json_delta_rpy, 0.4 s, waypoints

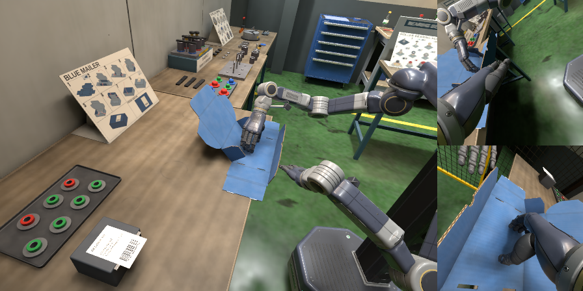R 586 -174 867, -3 3 -100, 42 91 1, 72, tips 15 4 125, 21 91 126, 4 90 125, -12 91 122, -27 92 108. L 456 87 871, 2 -7 -100, -2 100 -7, 30, tips 55 -104 74, 27 -143 97, 4 -153 102, -17 -145 98, -42 -127 78. Base. Camera 745 662 1481, 0 -80 -61, -100 -5 8

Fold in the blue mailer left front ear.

{"right": {"position": {"x": -0.8, "y": -0.6, "z": -18.2}, "rotation": {"roll": -0.5, "pitch": 1.5, "yaw": 0.0}, "grip": 0.86, "thumb": {"thumb_x": 0.7, "thumb_y": -3.9, "thumb_z": -0.1}, "index": {"index_x": 0.0, "index_y": -0.7, "index_z": 0.0}, "middle": {"middle_x": -1.1, "middle_y": 13.5, "middle_z": 1.0}, "ring": {"ring_x": 0.0, "ring_y": -0.2, "ring_z": 0.0}, "little": {"little_x": -0.8, "little_y": 0.6, "little_z": -0.6}}, "left": {"position": {"x": 1.9, "y": 0.8, "z": -4.4}, "rotation": {"roll": 0.9, "pitch": 1.0, "yaw": 0.5}, "thumb": {"thumb_x": 0.1, "thumb_y": 0.0, "thumb_z": 0.0}, "middle": {"middle_x": 0.4, "middle_y": -0.2, "middle_z": -0.7}, "ring": {"ring_x": -0.3, "ring_y": 0.3, "ring_z": 0.2}, "little": {"little_x": 2.6, "little_y": 7.6, "little_z": 10.4}}, "base": {"forward": 0.0, "left": -0.1, "turn_left": 0.0}}
